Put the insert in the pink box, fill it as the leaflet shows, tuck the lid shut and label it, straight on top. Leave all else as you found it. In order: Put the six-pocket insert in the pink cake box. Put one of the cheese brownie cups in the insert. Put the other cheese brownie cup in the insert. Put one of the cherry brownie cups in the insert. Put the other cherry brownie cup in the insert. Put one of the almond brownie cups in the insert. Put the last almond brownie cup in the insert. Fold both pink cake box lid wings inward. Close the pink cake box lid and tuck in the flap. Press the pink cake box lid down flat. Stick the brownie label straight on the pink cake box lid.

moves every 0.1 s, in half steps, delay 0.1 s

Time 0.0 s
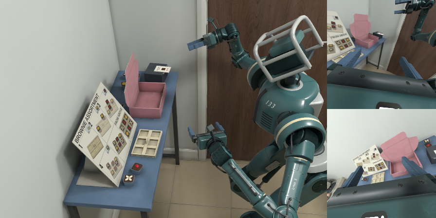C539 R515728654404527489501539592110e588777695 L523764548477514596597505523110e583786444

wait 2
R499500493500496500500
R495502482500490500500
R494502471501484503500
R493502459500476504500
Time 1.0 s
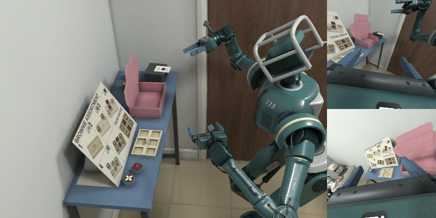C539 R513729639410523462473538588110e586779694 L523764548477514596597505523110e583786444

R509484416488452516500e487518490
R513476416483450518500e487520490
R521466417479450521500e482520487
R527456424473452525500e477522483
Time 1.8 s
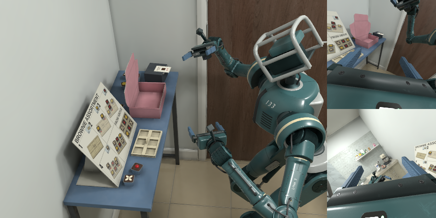C539 R519714609451479415417540538110e578787688 L523764548477514596597505523110e583786444

R490434502439484511500e471522473
R468444516437492501500e471522473
R446462525439500493500e469520472
R423484528442510482500
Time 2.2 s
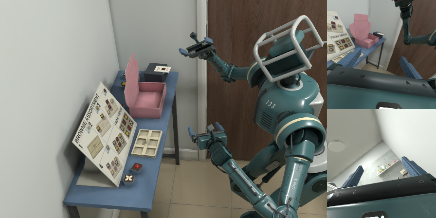C539 R516699610465436432410544505110e571791683 L523764548477514596597505523110e583786444

R403510523450516470500e468516469
R392538513460520459500e469512468
R381570499472522447500e469510468
R381600479484522440500e469506468
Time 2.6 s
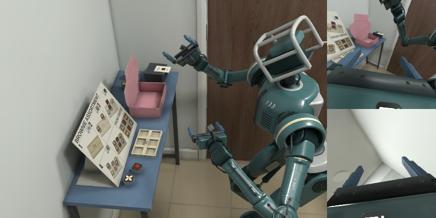C539 R494704614441429461424565498110e564794676 L523764548477514596597506523110e583786444

R391626459499522433500e469504468
R409646444513518431500e469502468
R430660434526514431500e467500467
R450660432538512434500e465496466
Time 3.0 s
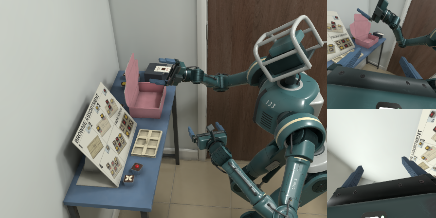C539 R471732604410468472464593508110e557796668 L523764548477514596597505523110e583785444

R469652434549508439500e462490464
R484640441556504447500e462486464
R494626451561500451500e461484461
R505608461563496457500e462482460
